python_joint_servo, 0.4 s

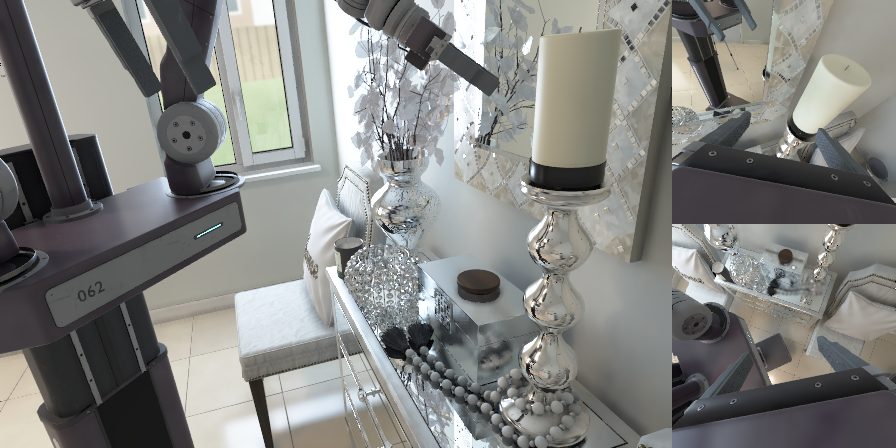R joints -26 -14 100 15 82 128, 270 -8 655, 9 32 -94, 98 -21 2, 110. L joints 34 9 107 53 23 118, 525 402 595, 77 14 -62, 22 -98 5, 110. Torso joints 915. Camera 698 -363 672, -50 78 -37, 86 51 -10
right.servo_j([-0.462, -0.251, 1.738, 0.257, 1.427, 2.235])
right.gripper.move(0.110)
left.servo_j([0.590, 0.153, 1.876, 0.917, 0.402, 2.062])
left.gripper.move(0.110)
torso.move(0.915)

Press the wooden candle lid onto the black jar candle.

right.servo_j([-0.463, -0.251, 1.738, 0.256, 1.427, 2.236])
left.servo_j([0.699, 0.214, 2.015, 1.310, 0.307, 1.651])
